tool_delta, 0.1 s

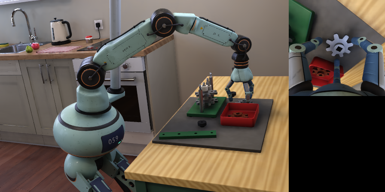R 378 546 1443, 0 100 0, 91 0 -41, 84, tips 0 -50 147, 43 25 146, -43 25 146. Base. Camera 587, -4 31 95, 99 12 0

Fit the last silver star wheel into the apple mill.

R500499512500500501499t500500500i500500500m500500500
